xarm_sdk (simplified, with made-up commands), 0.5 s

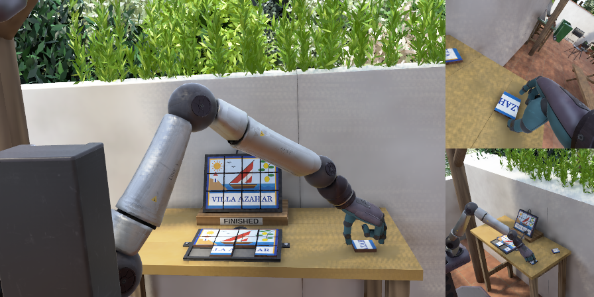R 433 -513 31, 20 -1 -98, 6 -100 2, 43, tips 15 7 124, 15 86 126, 6 43 74, -10 40 66, -22 40 59. Base. Camera -634 -350 500, 96 17 -20, 16 -98 -6
arm.set_servo_cartesian([432.7, -512.8, 31.0, 179.0, -11.6, 3.5])
arm.set_gripper_position(377)
arm.move_thumb(15.4, 7.3, 124.4)
arm.move_index(14.9, 86.3, 125.6)
arm.move_middle(6.5, 43.5, 74.1)
arm.move_ring(-10.1, 40.1, 65.9)
arm.move_little(-21.6, 39.5, 59.2)
base.move(0.0, 0.0, 0.0)

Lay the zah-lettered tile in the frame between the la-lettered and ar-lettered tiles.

arm.set_servo_cartesian([433.0, -513.1, 14.4, 179.0, -11.6, 3.5])
arm.set_gripper_position(237)
arm.move_thumb(14.9, 18.7, 124.4)
arm.move_index(14.9, 74.8, 125.6)
arm.move_middle(6.5, 43.5, 74.2)
arm.move_ring(-10.2, 40.1, 65.8)
arm.move_little(-21.4, 39.5, 58.9)
